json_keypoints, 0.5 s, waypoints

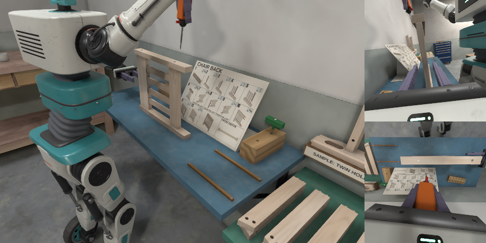R 428 -235 473, 13 -4 -99, 38 92 1, 42. L 427 80 163, -24 -97 0, -97 24 0, 50. Base. Camera -364 -839 563, 69 54 -49, 62 -79 1
{"right": {"points": [412.8, -230.4, 592.2, 416.1, -263.3, 472.8, 439.8, -206.2, 473.7]}, "left": {"points": [455.8, 197.0, 162.4, 393.2, 88.8, 162.6, 461.0, 72.1, 162.6]}, "base": [0.0, 0.0, 0.000]}

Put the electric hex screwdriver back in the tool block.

{"right": {"points": [435.0, -373.1, 502.1, 418.7, -402.4, 384.0, 462.0, -374.0, 382.3]}, "left": {"points": [456.0, 196.9, 162.3, 393.1, 88.9, 162.7, 460.9, 72.0, 162.6]}}
